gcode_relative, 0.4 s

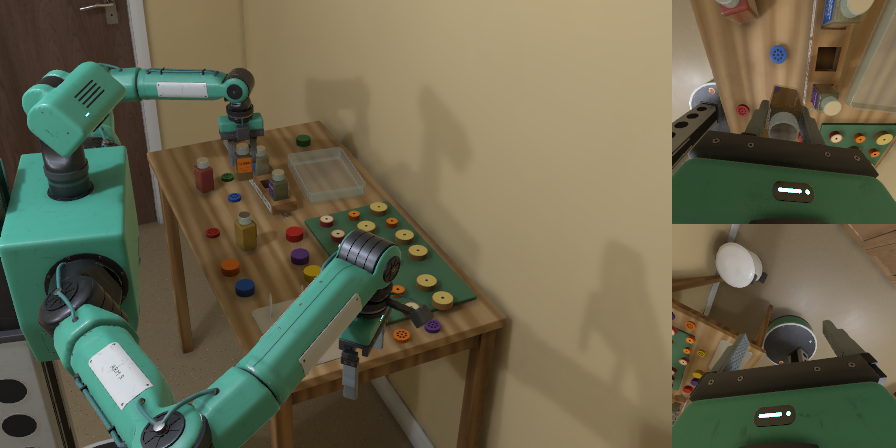R 502 -401 285, 0 0 -100, -56 -83 0, 110. L 408 544 155, 0 0 -100, 100 3 0, 44. Base. Camera 263 -1279 1154, 18 81 -55, 98 -21 1

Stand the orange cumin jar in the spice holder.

T2 G91 G1 X13.2 Y55.5 Z35.5 A-0.2 B-0.1 C-37.3 S31.6
